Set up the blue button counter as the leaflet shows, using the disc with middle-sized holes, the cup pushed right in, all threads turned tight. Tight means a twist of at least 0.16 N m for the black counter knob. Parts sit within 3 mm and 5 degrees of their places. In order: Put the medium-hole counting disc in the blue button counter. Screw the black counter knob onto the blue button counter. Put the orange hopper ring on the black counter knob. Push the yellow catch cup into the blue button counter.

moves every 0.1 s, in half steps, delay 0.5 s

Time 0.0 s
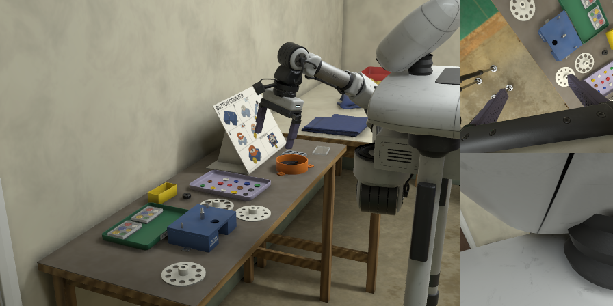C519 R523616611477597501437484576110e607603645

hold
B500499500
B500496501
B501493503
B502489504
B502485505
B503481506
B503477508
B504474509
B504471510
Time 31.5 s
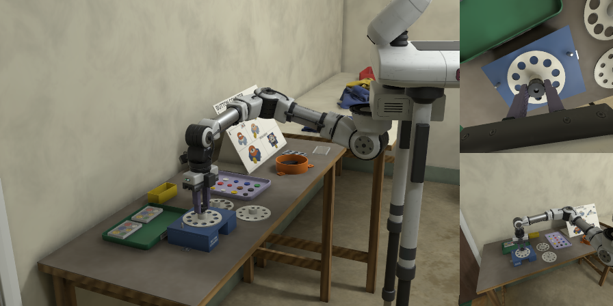C519 R471676628500600500577500564029e524610700

hold
R500498500500492500500
R500498500500454500500
R498500501500410500500
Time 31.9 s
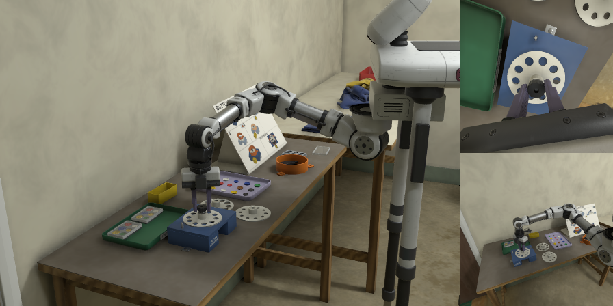C519 R471676628500600500599500489029e525606699

R498500501500384500500
R499500498500380500500
R500500500500380500500
R500500500500380500500
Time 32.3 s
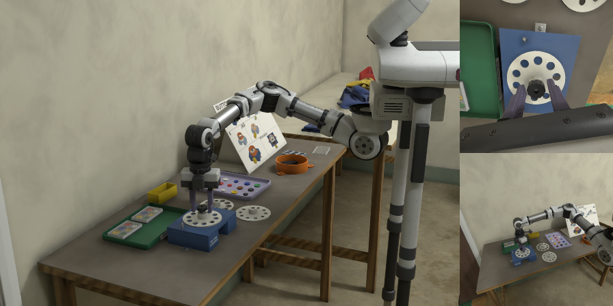C519 R471676628500600500599500488039e524606699

R500500500500380500500
R502500499500380500500
R500500500501378502500
R500500500500378500500
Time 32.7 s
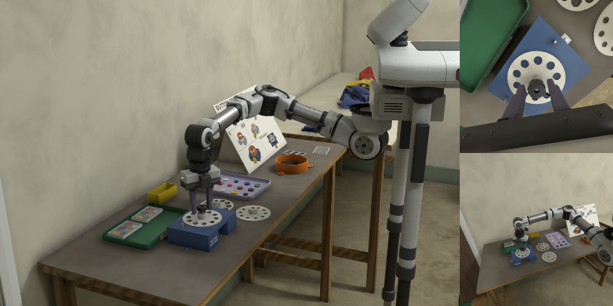C519 R471676628500600500579500561039e523611700

R500500500500380500500
R500500500502380499500
R500500500500380500500
R500500500500380500500
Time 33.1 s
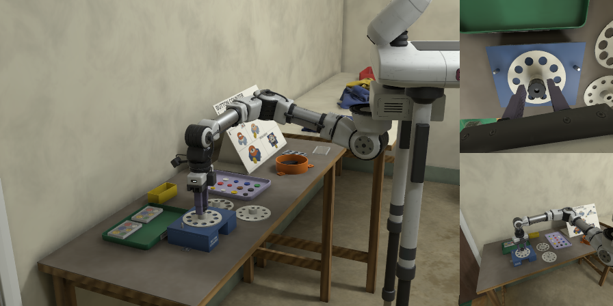C519 R471676628500600500497500600039e523615701

R499502503500380500500
R500500500500378500500
R499500498500378500500
R500500500500380500500
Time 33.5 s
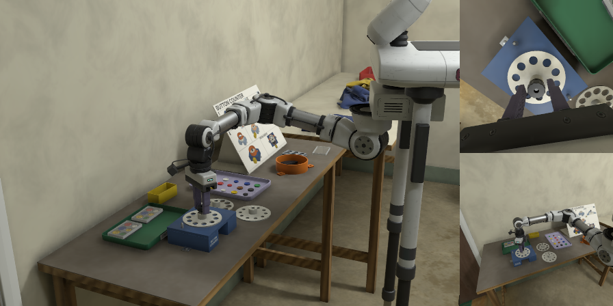C519 R471676628500600500431500572039e522618701

R500500500502380499500
R500500500502380499500
R500500500500380500500
R500500500500380500500
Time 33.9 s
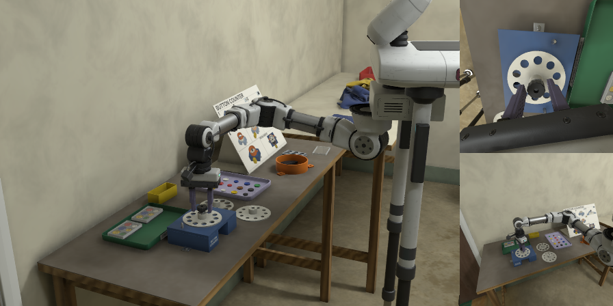C519 R471676628500600500400500497039e521621702

R500500500500378500500
R500500500500378500500
R500500500500380500500
R500500500502388499500
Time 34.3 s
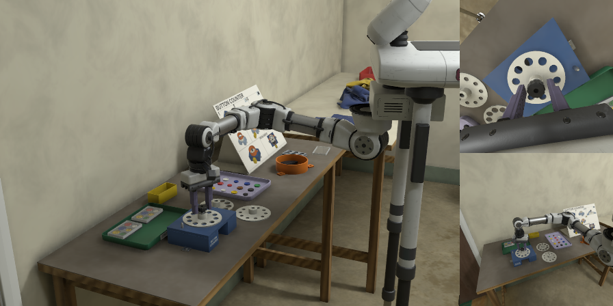C519 R471676628500600500435500424039e521623702

R500500500502426499500
R500500500500468500500
hold
R500500500500500500461
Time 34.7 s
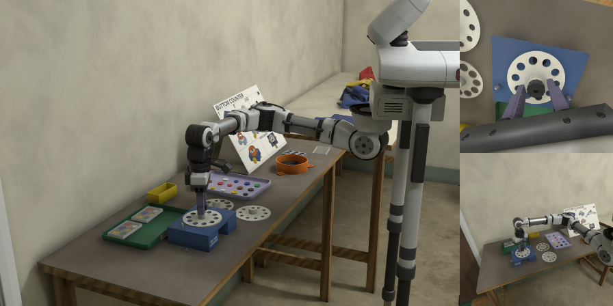C519 R471676628500600500514500401039e521625702

hold
hold
hold
hold
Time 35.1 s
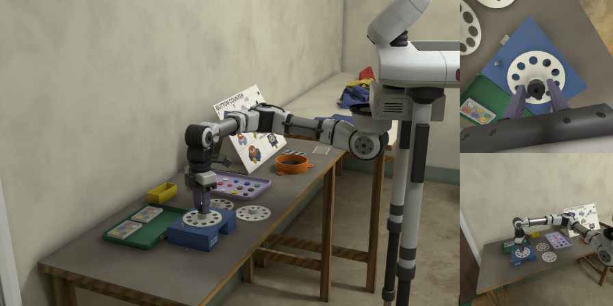C519 R471676628500600500554500416039e521626702

hold
hold
hold
R500500500500546500500e500502500
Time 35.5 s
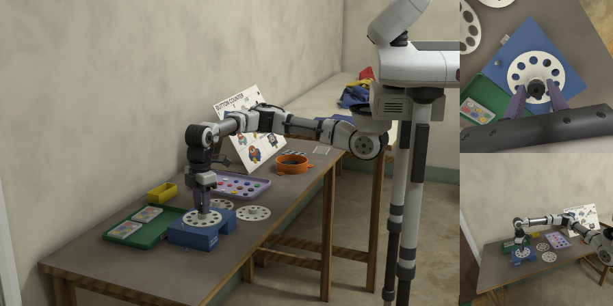C519 R471676628500600500554500416029e521626702

R500500500500592500500
R500500500500618500500
R500500500500618500500
R500500500500618500500
R500500500500618500500
R500502500501618502500
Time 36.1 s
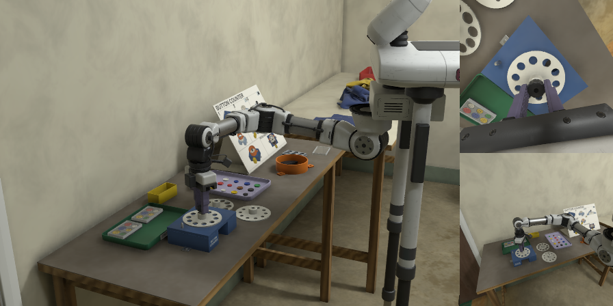C519 R470676628500600500537500407029e521626702

R500502500501620502500e500498500
R500502500498620501500
R499502498498618501500
R499502498500618500500
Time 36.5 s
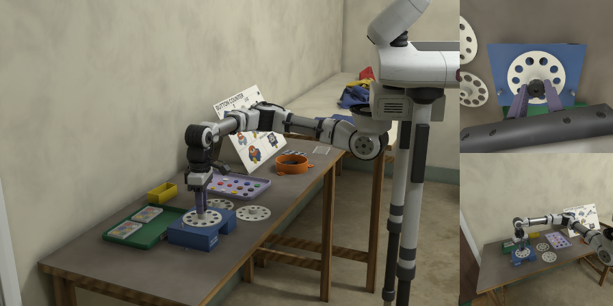C519 R470676628500600500457500410029e521624702

R499502498501618502500
R499502498501620502500
R499502498501620502500
R499502498501618502500
